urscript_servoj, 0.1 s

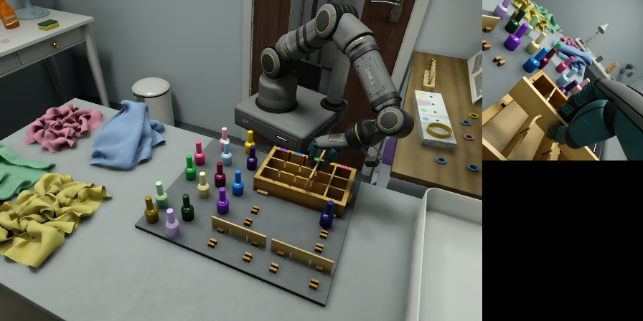R joints -78 43 -18 79 -22 96 138, 316 308 879, 7 -21 -98, 29 -93 22, 1, tips 13 32 104, 18 45 105, 3 45 106. Torso joints 472. Base. Camera 948 589 1439, -59 -50 -64, -65 76 1
servoj([-1.3528, 0.7463, -0.3095, 1.3715, -0.3871, 1.6793, 2.4040])
rq_move(252)
set_thumb([0.013, 0.032, 0.104])
set_index([0.018, 0.045, 0.105])
set_middle([0.003, 0.045, 0.106])
set_torso([0.472])
set_base([0.000, 0.000, 0.0000])

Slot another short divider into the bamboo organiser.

servoj([-1.3569, 0.7599, -0.3074, 1.3549, -0.3644, 1.7085, 2.4303])
rq_move(255)
set_thumb([0.014, 0.035, 0.104])
set_index([0.017, 0.043, 0.105])
set_middle([0.003, 0.044, 0.105])
set_base([0.000, 0.000, -0.0005])
